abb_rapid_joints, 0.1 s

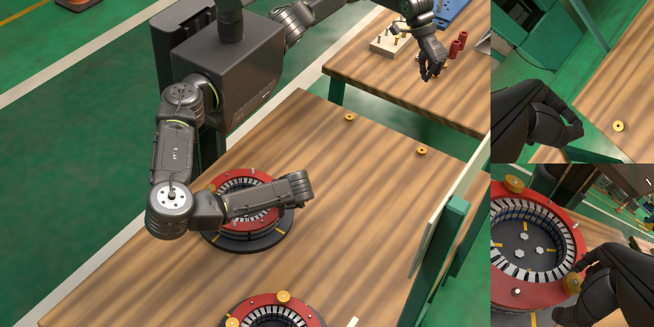R joints 90 59 -102 123 120 -71 -82, 320 -155 80, 0 -1 -100, -74 68 0, 30, tips 12 12 104, 14 73 105, 6 37 62, -8 34 55, -18 33 50. L joints 141 88 -124 118 91 -68 14, 453 358 238, 0 0 -100, -95 30 -1, 0, tips 12 -35 104, 15 -44 106, 5 -37 57, -8 -34 51, -18 -34 46. Torso joints 712. Base. Camera 801 -907 1172, -42 54 -72, 79 61 -1
T_ROB_R: MoveAbsJ [89.6,58.9,-102.3,123.4,119.8,-71.3,-81.9], vmax, fine, tool0;
T_ROB_R: g_MoveTo 30.1;
T_ROB_R: Set_thumb [12.1,12.1,104.3];
T_ROB_R: Set_index [14.1,72.6,105.4];
T_ROB_R: Set_middle [5.6,36.9,62.0];
T_ROB_R: Set_ring [-8.4,33.9,55.1];
T_ROB_R: Set_little [-18.1,32.9,49.8];
T_ROB_L: MoveAbsJ [141.0,88.1,-123.8,117.7,91.0,-67.9,13.5], vmax, fine, tool0;
T_ROB_L: g_MoveTo 0.0;
T_ROB_L: Set_thumb [12.4,-34.9,104.0];
T_ROB_L: Set_index [14.9,-44.0,105.7];
T_ROB_L: Set_middle [5.5,-36.9,57.3];
T_ROB_L: Set_ring [-8.3,-34.5,50.9];
T_ROB_L: Set_little [-17.8,-33.8,45.9];
Set_torso [711.8];
Set_base [0.0,0.0,0.0];

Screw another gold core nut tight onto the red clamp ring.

T_ROB_R: MoveAbsJ [89.5,58.4,-102.2,122.8,119.8,-71.1,-81.9], vmax, fine, tool0;
T_ROB_R: g_MoveTo 26.7;
T_ROB_R: Set_thumb [12.1,12.2,104.3];
T_ROB_R: Set_index [12.1,65.5,105.4];
T_ROB_R: Set_middle [5.5,36.8,61.5];
T_ROB_R: Set_ring [-8.5,34.0,54.8];
T_ROB_R: Set_little [-17.7,33.0,49.3];
T_ROB_L: MoveAbsJ [140.9,88.0,-123.9,117.6,91.1,-67.8,13.5], vmax, fine, tool0;
T_ROB_L: Set_thumb [12.5,-38.0,103.0];
T_ROB_L: Set_index [15.2,-40.8,104.7];
T_ROB_L: Set_middle [5.4,-36.9,57.8];
T_ROB_L: Set_ring [-8.4,-34.1,51.1];
T_ROB_L: Set_little [-17.5,-33.8,45.9];
Set_base [0.1,0.0,0.0];
